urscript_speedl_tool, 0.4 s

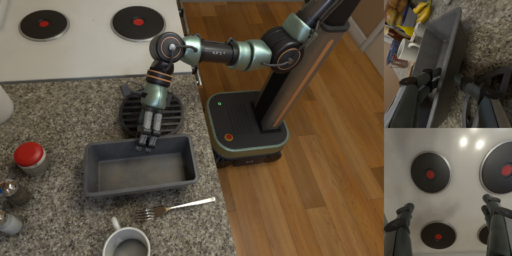R -213 496 1034, 0 100 0, 17 0 -99, 126, tips 0 -75 146, 12 74 147, -12 74 147. L -58 597 322, -20 63 -75, -33 68 66, 22, tips 0 21 146, 12 -18 147, -12 -19 147. Camera 1558, 9 84 53, 99 -11 0

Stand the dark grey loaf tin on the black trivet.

speedl(in_tool([0.000, 0.000, 0.000, 0.00, 0.00, 0.00]), a=5) # right
rq_move(0) # right
set_thumb([0.000, 0.000, 0.000]) # right
set_index([0.000, 0.000, 0.000]) # right
set_middle([0.000, 0.000, 0.000]) # right
speedl(in_tool([-0.005, 0.004, 0.009, 0.00, 0.00, 0.00]), a=5) # left
rq_move(243) # left
set_thumb([0.000, -0.018, 0.000]) # left
set_index([0.000, 0.014, 0.000]) # left
set_middle([0.000, 0.014, 0.000]) # left
